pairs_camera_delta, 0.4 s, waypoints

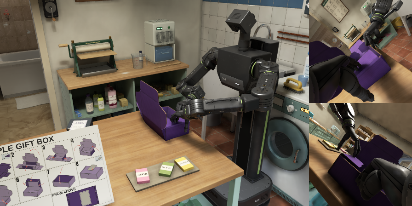R 154 79 1546, -32 94 -7, -63 -27 -73, 0, tips 17 37 67, 15 39 104, 5 37 63, -8 34 56, -18 32 51. L 135 114 1403, -13 83 55, 49 53 -69, 72, tips 13 4 104, 18 -83 106, 3 -78 106, -10 -83 102, -23 -84 88. Base. Camera 765, -3 -91 -41

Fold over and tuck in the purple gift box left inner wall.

R: position x=-1 y=+1 z=+0 thumb thumb_x=+0 thumb_y=+0 thumb_z=+0 index index_x=-1 index_y=+4 index_z=+1 middle middle_x=+0 middle_y=+0 middle_z=+0 ring ring_x=+0 ring_y=+0 ring_z=+0 little little_x=+0 little_y=+0 little_z=+0 | L: position x=+1 y=+11 z=+6 rotation rx=-1.0 ry=+0.4 rz=-0.9 grip=-3 thumb thumb_x=+0 thumb_y=+0 thumb_z=+0 index index_x=+0 index_y=-1 index_z=-1 middle middle_x=+2 middle_y=+4 middle_z=+1 ring ring_x=+0 ring_y=+0 ring_z=+0 little little_x=+0 little_y=+0 little_z=+0 | base forward=+0 left=+0 turn_left=+0.0
